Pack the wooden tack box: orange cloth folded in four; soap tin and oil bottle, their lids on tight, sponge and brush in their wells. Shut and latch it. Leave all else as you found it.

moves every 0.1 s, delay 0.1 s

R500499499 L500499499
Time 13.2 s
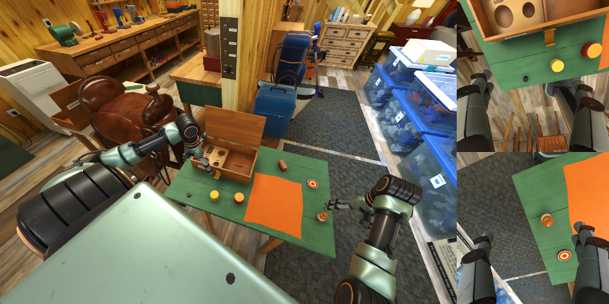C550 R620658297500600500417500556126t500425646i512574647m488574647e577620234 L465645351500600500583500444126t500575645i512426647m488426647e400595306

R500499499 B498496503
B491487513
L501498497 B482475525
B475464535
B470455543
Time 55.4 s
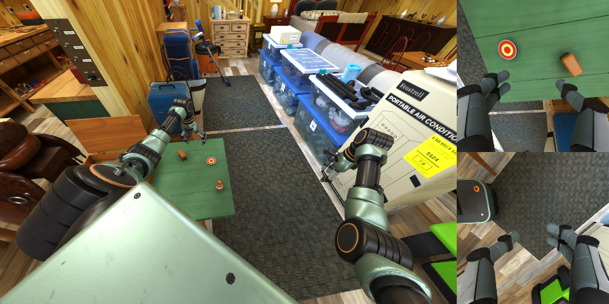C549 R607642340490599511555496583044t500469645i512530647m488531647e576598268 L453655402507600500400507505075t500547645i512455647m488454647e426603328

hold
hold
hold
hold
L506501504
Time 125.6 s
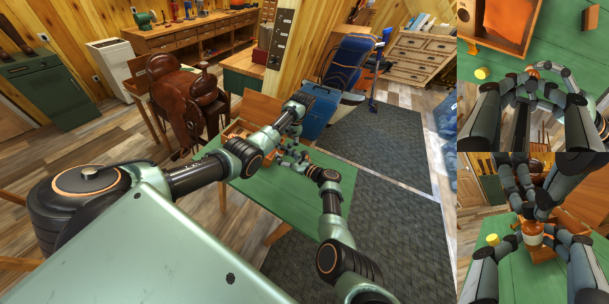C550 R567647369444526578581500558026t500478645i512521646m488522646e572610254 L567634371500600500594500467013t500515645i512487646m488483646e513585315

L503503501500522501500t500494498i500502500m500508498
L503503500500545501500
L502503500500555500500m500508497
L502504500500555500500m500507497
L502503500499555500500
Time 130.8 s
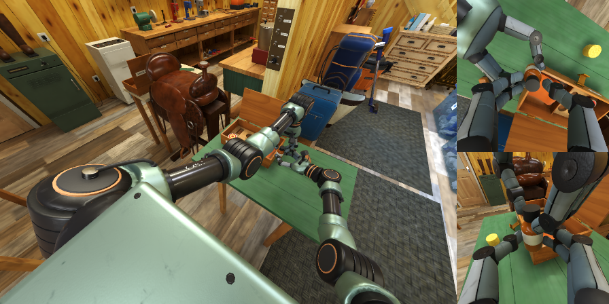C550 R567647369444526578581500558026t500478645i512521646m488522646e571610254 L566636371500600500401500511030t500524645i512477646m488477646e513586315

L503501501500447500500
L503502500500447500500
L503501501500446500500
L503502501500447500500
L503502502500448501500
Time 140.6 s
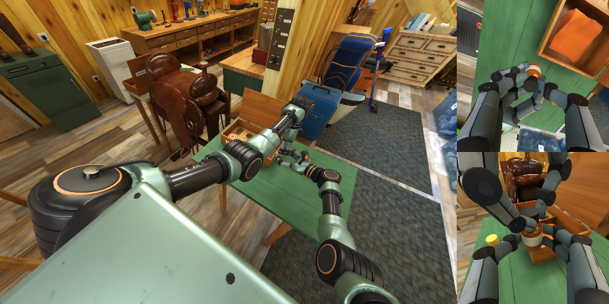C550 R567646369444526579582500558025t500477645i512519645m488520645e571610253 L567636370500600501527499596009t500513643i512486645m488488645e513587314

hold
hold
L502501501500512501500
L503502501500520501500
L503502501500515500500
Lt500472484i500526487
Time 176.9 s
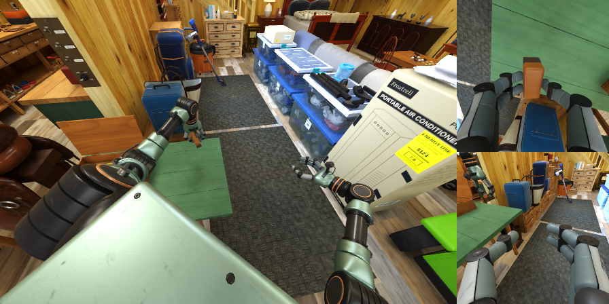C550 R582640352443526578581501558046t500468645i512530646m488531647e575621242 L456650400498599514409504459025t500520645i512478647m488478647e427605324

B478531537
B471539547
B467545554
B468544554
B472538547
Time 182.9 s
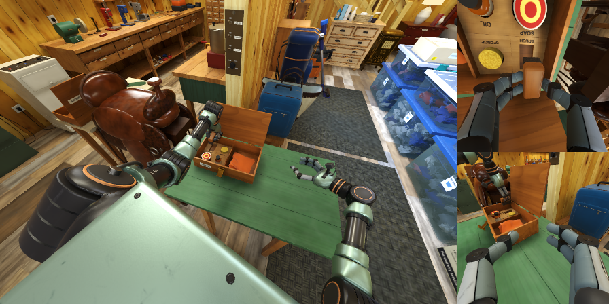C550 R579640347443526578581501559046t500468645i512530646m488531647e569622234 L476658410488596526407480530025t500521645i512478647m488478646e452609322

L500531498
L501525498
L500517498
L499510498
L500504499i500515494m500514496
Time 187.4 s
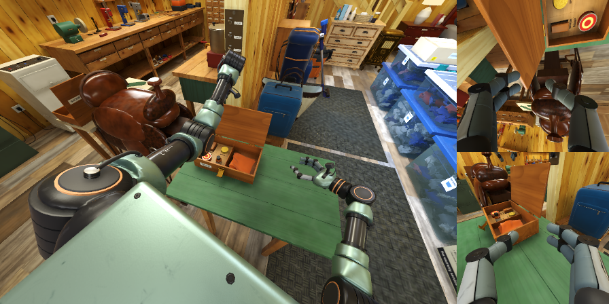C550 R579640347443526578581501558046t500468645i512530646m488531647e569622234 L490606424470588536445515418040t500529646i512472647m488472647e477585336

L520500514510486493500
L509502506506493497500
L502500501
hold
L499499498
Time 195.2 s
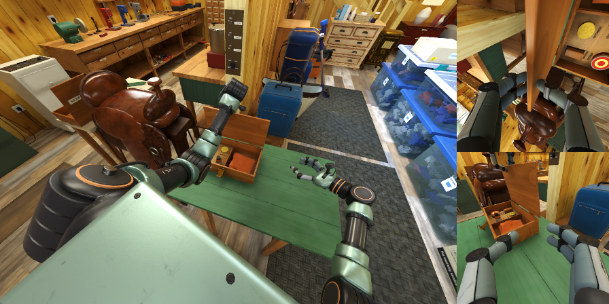C550 R579640347443526578581501559046t500468645i512530646m488531647e569622234 L493617415476579556469549418011t500514644i512486645m488486646e469610320

L482517453514500495500m500504499
L483523455515500495500t500497499i500502500
L484528457515499494500
L486532461514500494500t500496499
L487534466514500495500m500502500
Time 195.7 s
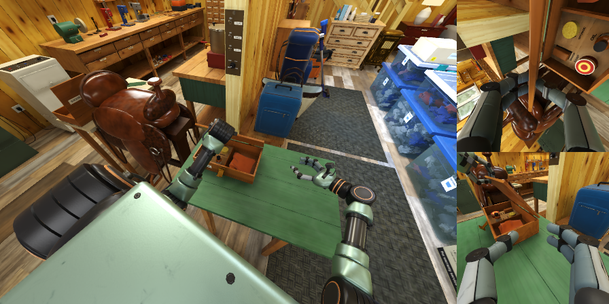C550 R579640348443526578581501559046t500468645i512530646m488531647e570622235 L484628389483562577476573436007t500512644i512488645m488488645e448628290

L489534472513500496500t500497499
L491534476512500496500m500501501
L493531481510500496500t500499500i500501500m500500501
L495528485509500497500i500499500m500499501
L496526488508500497500t500499500
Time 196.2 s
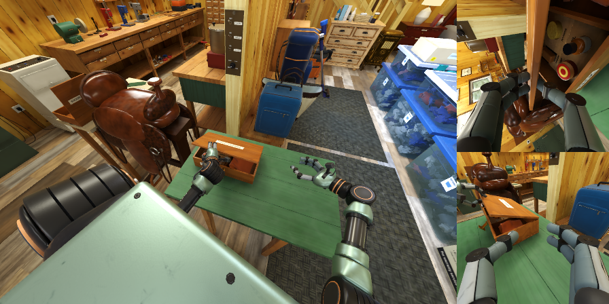C550 R579640348443526578581501559046t500468645i512530646m488531647e570622235 L478647375488544589483587455008t500513645i512488646m488488646e437630260

L497525490507500497500t500499500
L497521492506500498500
L498518494506500498500t500499500
L498512494t500501500i500499501m500498500
L497507493
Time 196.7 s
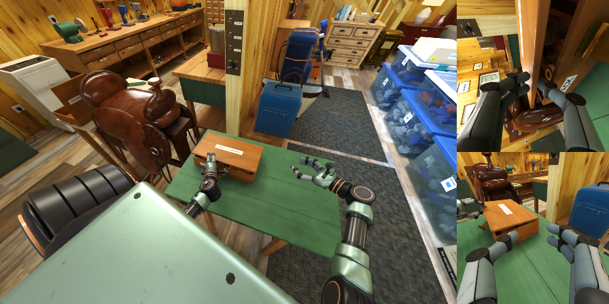C550 R579640348443526578581501558046t500468645i512530646m488531647e570622235 L477660371490532594487593467010t500514646i512487646m488488647e437629251

L497504492501500500500
L497504492t500502500
L496504491
L496502490
L497500492
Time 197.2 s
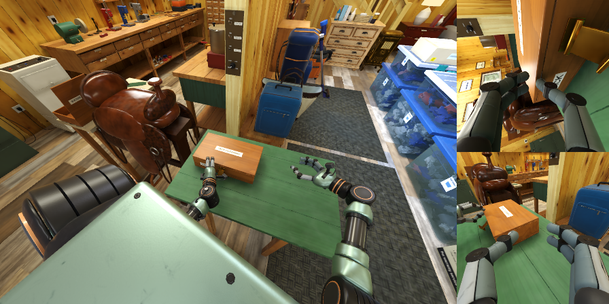C550 R579640348443526578581501559046t500468645i512530646m488531647e570622235 L475663367490531595488594468011t500514645i512486647m488486647e437628248

L498498496
L499499498
hold
hold
hold
hold
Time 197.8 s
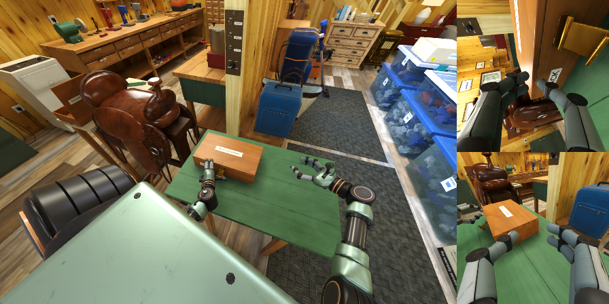C550 R579640348443526578581501558046t500468645i512530646m488531647e570622235 L475663365490531595488594468012t500515645i512486647m488486647e436627246

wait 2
L497501489t500506500i500494500m500494500
L493503479500500498500t500514500i500486500m500486500
L493507472499498491500
L496509472499495484500t500508500
L500510477500494478500
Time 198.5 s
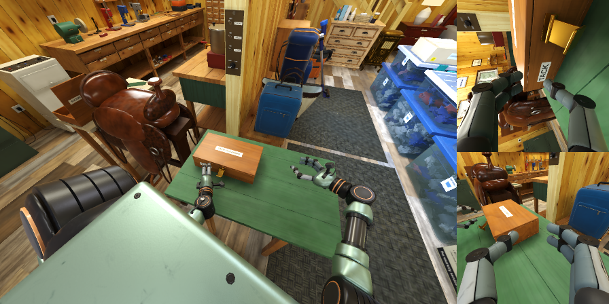C550 R579640348443526578581501559046t500468645i512530646m488531647e570622235 L473665358491532594494594467033t500526645i512476647m488476647e435625239

L505510485500493474500
L507511490499493473500
L507510491499493473500
L507510491499493473500
L506511491499493473500
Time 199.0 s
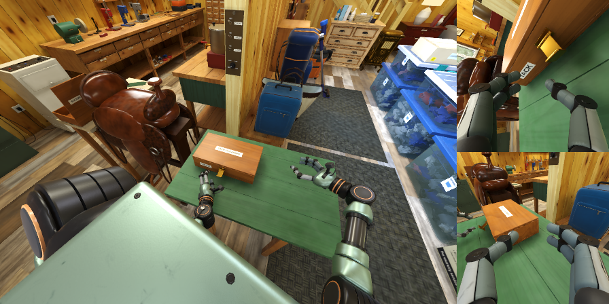C550 R579640348443526578581501558046t500468645i512530646m488531647e570622235 L476672349495537593546583469040t500529645i512472647m488472647e437622232

L507513494500493474500
L508515499500494477500
L508514506502497486500
L506513510503499494500
L503507507
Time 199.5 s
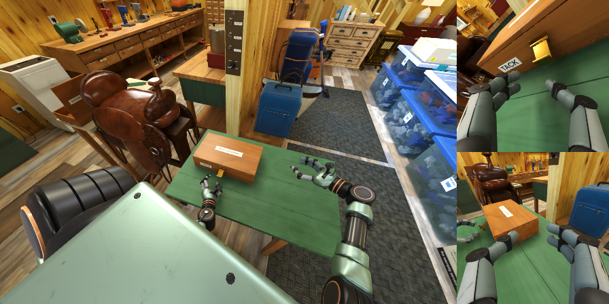C550 R579640348443526578581501558046t500468645i512530646m488531647e570622235 L480680349501536593576561476040t500529645i512472647m488472647e439624234

hold
hold
hold
hold
hold
L504499507500499500500
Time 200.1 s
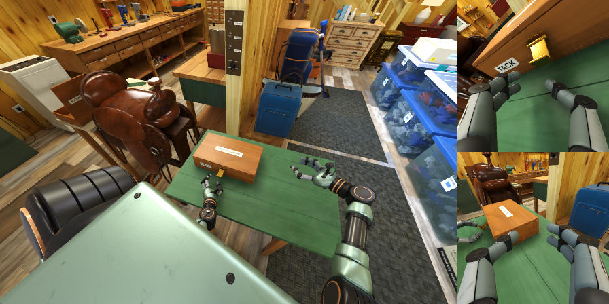C550 R579640348443526578581501558046t500468645i512530646m488531647e570622235 L480681350501536593576560476040t500529645i512472647m488472647e440625236

L507499514
L508499518
L506499517
L503497509
L500494501500500499500
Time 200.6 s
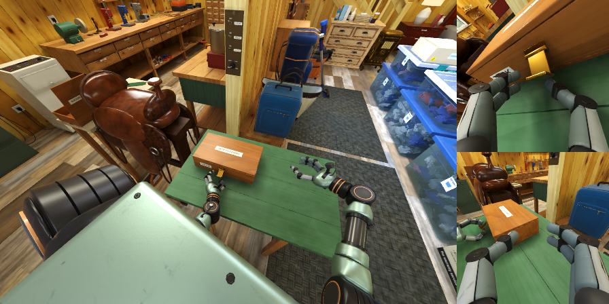C550 R579640348443526578581501558046t500468645i512530646m488531647e570622235 L483681357500536593576560477040t500529645i512472647m488472647e442628242

L497489494499500499500
L496486489498500500500
L496483488498500500500
L496482490498500500500
L497480493497500500500
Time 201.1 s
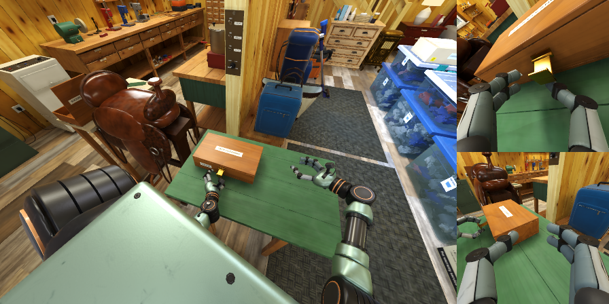C550 R579640348443526578581501559046t500468645i512530646m488531647e570622235 L482675355500538592577559475040t500529646i512472647m488472647e441626238

L498479496496500500500
L499478500495500500500
L500479504493500500500
L502481508491500500500
L502483509490500500500
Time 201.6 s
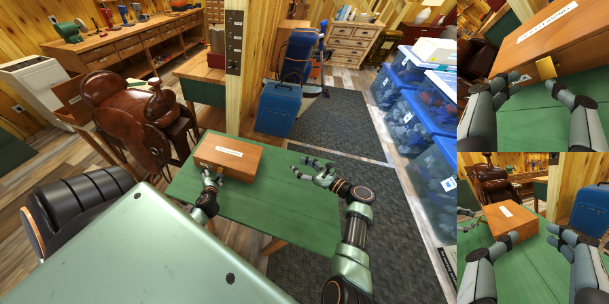C550 R579640348443526578581501559046t500468645i512530646m488531647e570622235 L482665354500547588577557470040t500529646i512472647m488472647e438624236

L501486505488500500500
L500488501487500500500
L500488501486500500500
L500489504486500500500
L502493510486500500500
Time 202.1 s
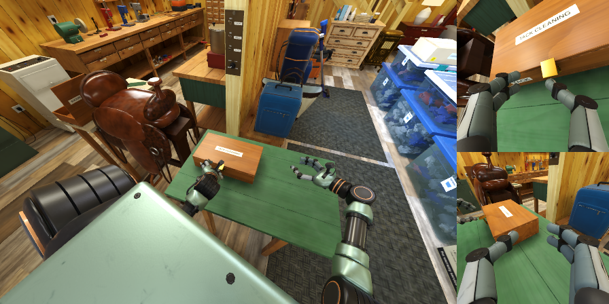C550 R579640348443526578581501558046t500468645i512530646m488531647e570622235 L482658356500566575577548457040t500529646i512472647m488472647e435628248

L505497515486500500500
L505501516488499500500
L504502514491499500500
L504501511495500500500
L503501508
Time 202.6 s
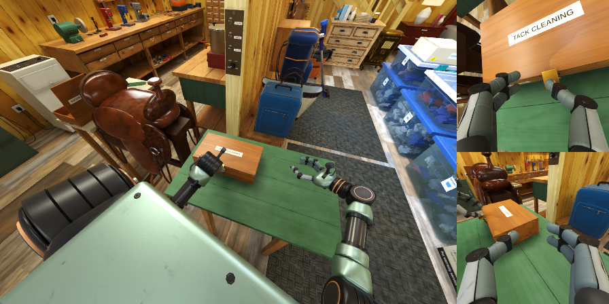C550 R579640348443526578581501558046t500468645i512530646m488531647e570622235 L484657363500581559577537448039t500528645i512472647m488472647e434630270

L502503507
L501505506t500502501
L501508505t500504501
L500511503
L499512502t500507502
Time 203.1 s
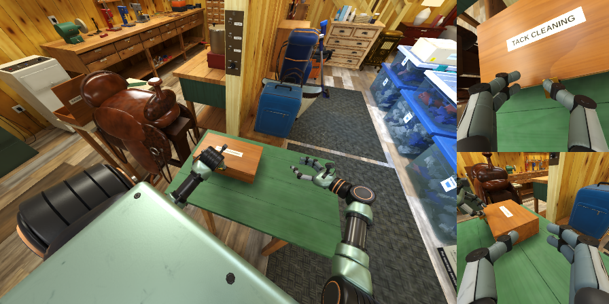C550 R579640348443526578581501559046t500468645i512530646m488531647e570622236 L486658367501582557577536447035t500524644i512472647m488472647e436630275

L498513503t500509503
L498513504t500511504
L498512505t500514505
L498512506t500516505
L498510506t500518506
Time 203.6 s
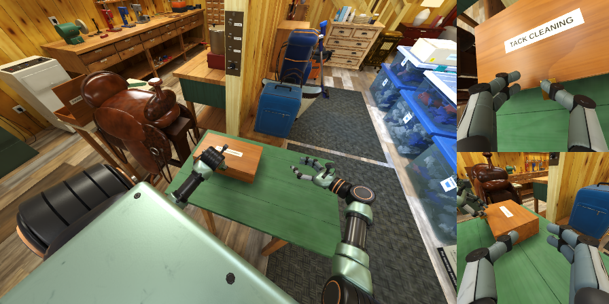C550 R579639349443526578581501558046t500468645i512530646m488531647e570622237 L487659369502582558577536447032t500521642i512472647m488472647e437630276

L497503504t500520506
L496496501t500521506
L496490493t500520504
L494485484
L491483475t500508500
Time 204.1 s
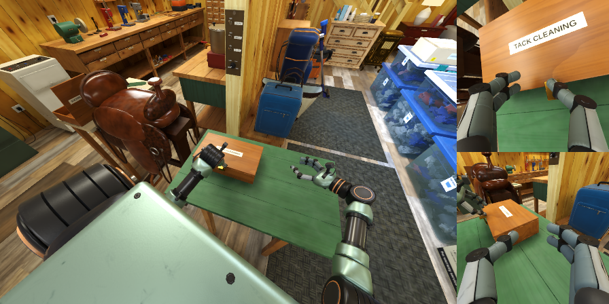C550 R580640348443526578581501558046t500468645i512530646m488531647e570622235 L486656368501582557577536447042t500532647i512472647m488472647e436629276

L490484472t500492498
L492490480t500487498
L496496491t500488498
hold
Lt500497499
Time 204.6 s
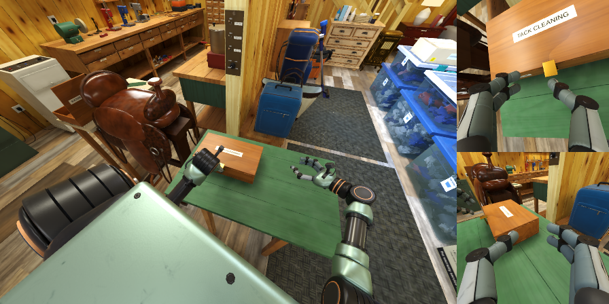C550 R579639348443526578581501559046t500468645i512530646m488531647e570622235 L482650357500582558577537447043t500532647i512472647m488472647e431628270

hold
hold
hold
hold
L499492496
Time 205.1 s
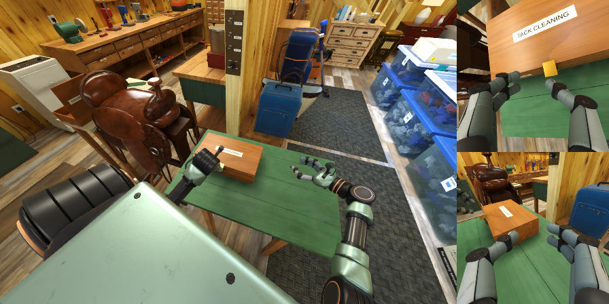C550 R579640348443526578581501559046t500468645i512530646m488531647e570622235 L482650357500582557577537447040t500529646i512472647m488472647e431629269

L498483493501500500500
L496474489503500500500
L495470487503500500500
L496474488503500500500
L497480491
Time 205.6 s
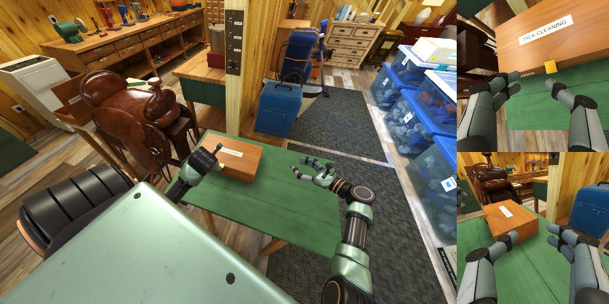C550 R579640348443526578581501559046t500468645i512530646m488531647e570622235 L481640353501580560577538448040t500529646i512472647m488472647e429628269

L499489495
hold
hold
hold
hold
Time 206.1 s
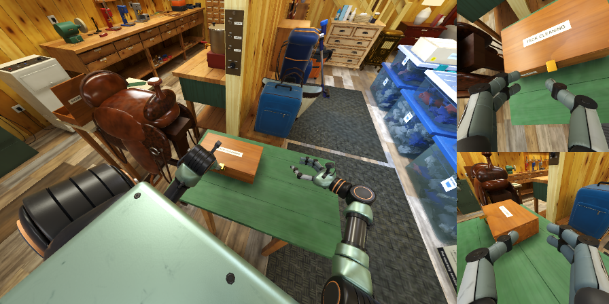C550 R579640348443526578581501558046t500468645i512530646m488531647e570622235 L480635351500579561577539449040t500529646i512472647m488472647e429628269

hold
hold
hold
hold
hold
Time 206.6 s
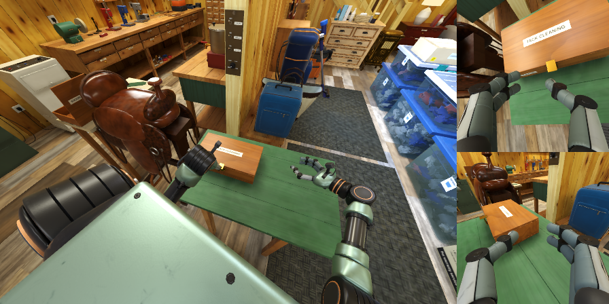C550 R579640348443526578581501558046t500468645i512530646m488531647e570622235 L480635351500579561577539449040t500529646i512472647m488472647e429628269

hold
hold
hold
hold
hold
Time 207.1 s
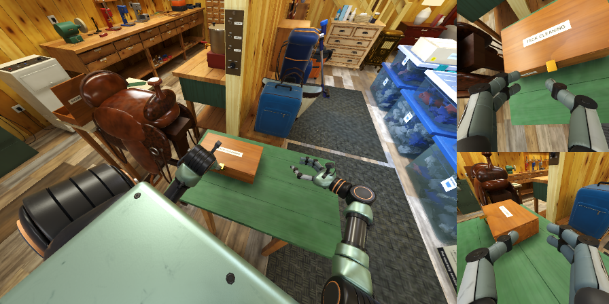C550 R579640348443526578581501558046t500468645i512530646m488531647e570622235 L480635351500579561577539449040t500529646i512472647m488472647e429628269

done
